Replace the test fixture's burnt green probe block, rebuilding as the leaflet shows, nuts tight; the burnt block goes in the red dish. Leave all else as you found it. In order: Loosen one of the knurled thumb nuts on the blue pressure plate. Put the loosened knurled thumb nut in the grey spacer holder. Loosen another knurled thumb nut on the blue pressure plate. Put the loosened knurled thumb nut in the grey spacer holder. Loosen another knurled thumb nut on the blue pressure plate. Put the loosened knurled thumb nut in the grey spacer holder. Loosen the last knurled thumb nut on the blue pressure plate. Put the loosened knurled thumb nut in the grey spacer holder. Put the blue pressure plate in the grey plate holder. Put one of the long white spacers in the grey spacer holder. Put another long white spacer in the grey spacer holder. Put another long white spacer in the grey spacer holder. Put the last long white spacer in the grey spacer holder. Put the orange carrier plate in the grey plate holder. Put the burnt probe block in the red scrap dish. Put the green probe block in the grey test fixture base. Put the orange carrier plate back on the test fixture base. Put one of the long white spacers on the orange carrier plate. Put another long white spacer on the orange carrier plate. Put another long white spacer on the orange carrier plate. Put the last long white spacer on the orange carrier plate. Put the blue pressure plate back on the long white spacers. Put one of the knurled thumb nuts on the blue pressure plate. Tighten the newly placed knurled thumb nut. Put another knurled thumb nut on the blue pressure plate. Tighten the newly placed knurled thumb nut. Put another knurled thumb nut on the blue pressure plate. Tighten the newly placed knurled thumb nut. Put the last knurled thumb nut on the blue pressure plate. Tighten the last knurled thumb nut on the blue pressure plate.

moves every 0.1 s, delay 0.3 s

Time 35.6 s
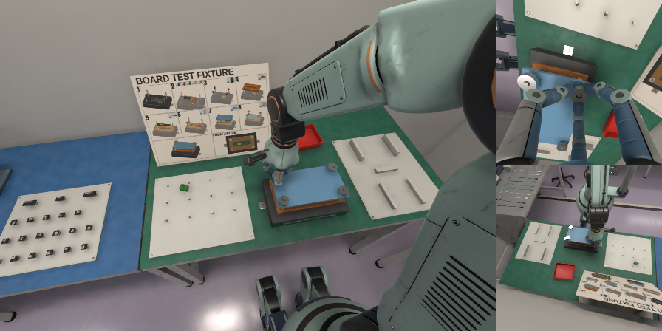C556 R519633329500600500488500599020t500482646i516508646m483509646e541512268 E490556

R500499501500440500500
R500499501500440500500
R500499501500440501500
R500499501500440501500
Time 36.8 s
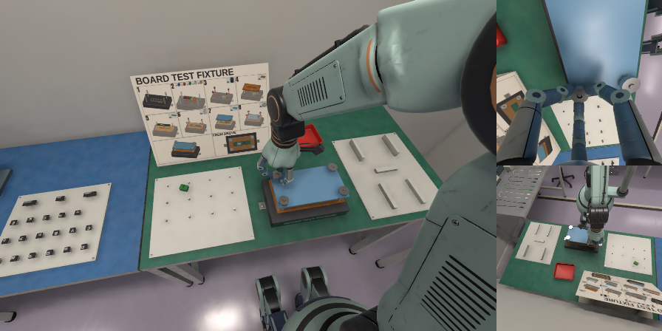C556 R519633329500600500466500406020t500483646i516509646m483509646e541512268 E490556

Rt500513493i482489489m517493491
hold
hold
R500498500t500514494
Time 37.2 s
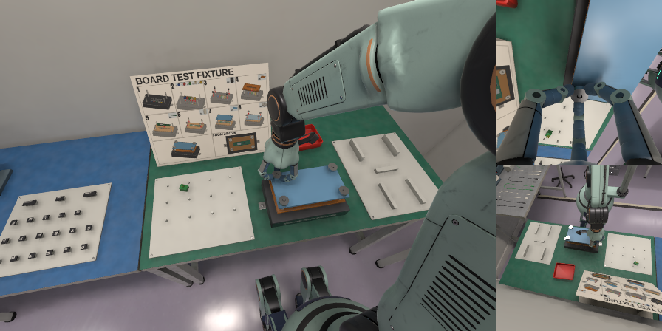C556 R519633329500600500486500401021t500482646i516509646m483510646e541512268 E490556

hold
Rt500515493i481489488m518491490
Rt500517491i478487486m521489488
Rt500519490i476486484m523488486
Rt500520489i475485483m524487485
Rt500510496i486492493m513493494
R500498499500501500500t500499500i500499500m500501500
R500498499500507500500t500497500i502501500m498501500
R500499500500517500500t500496500i503502500m497502500
R500500500500530500500t500495500i505504500m495503500
R500500500500545499500t500495500m496502500
R500500500500554499500m498501500
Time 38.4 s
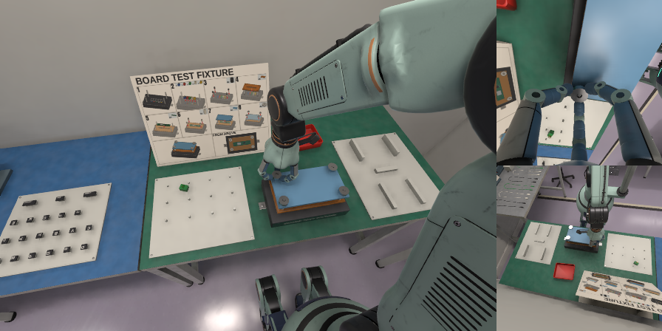C556 R519632329500600500478500402025t500479646i518509647m481511646e541512267 E490556

R500500500500557500500
R500500500500556500500
R500500500500556499500
R500500500500557499500
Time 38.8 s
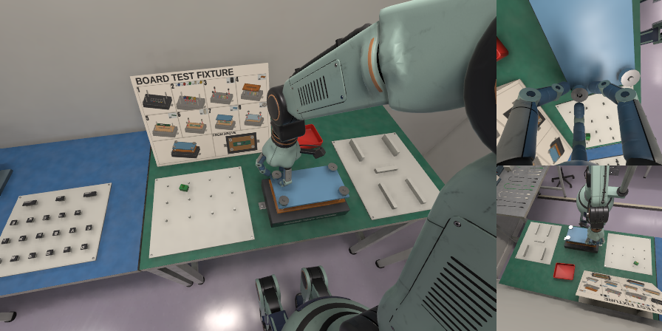C556 R519632329500600500421500439035t500474646i522513647m478513646e541512267 E490556

R500500500500557500500
R500500500500558500500
R500500500500556500500
R500500500500556499500
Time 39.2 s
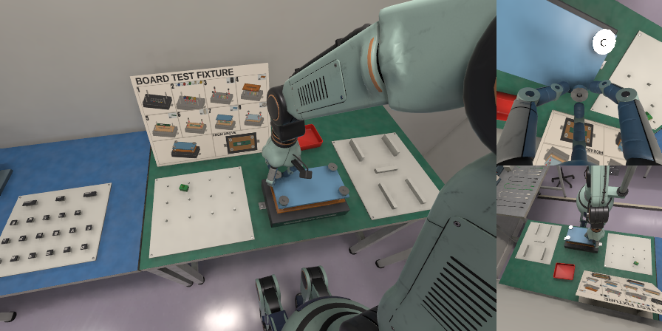C556 R519632329500600500402500521036t500474646i523513647m478513646e541512267 E490556

R500500500500556499500
R500500500500557500500
R500500500501557500500
R500500500501557499500
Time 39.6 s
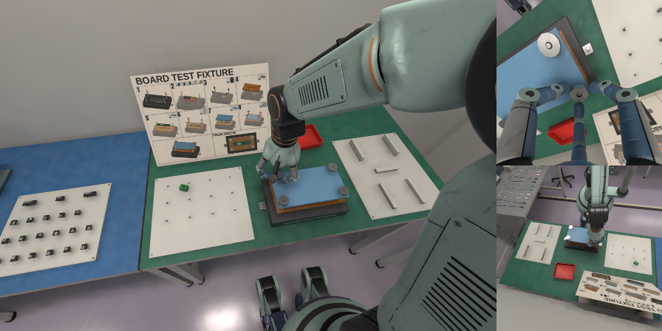C556 R519632329500600500452501588036t500474646i523513647m478513646e541512268 E490556

R500500500500557500500
R500500500500556500500
R501500500500557500500
R500500500500558500500
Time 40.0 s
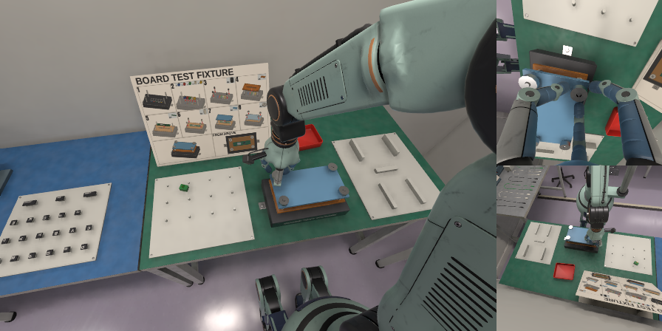C556 R519632329500600500535500594036t500474646i523513647m478513646e541512267 E490556

R500500500500557499500
R500500500500557499500
R500500500500556500500
R500500500501557500500
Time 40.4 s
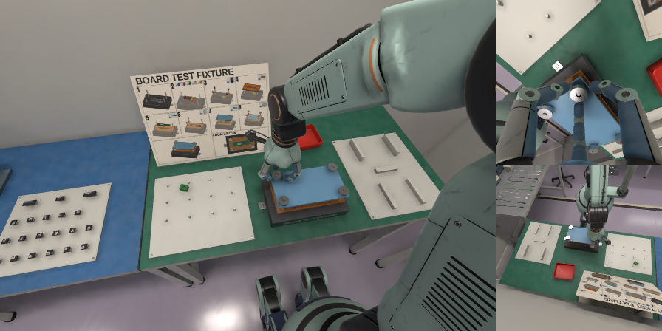C556 R519632329500600500590500544036t500474646i523513647m478513646e541512267 E490556

R500500500500556499500
R500500499500544499500
R500500500500521500500
hold
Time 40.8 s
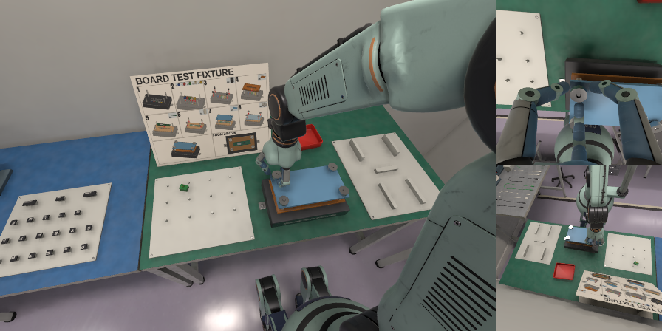C556 R519632329500600500587500451036t500474646i523513647m478513646e541512267 E490556

hold
hold
hold
hold
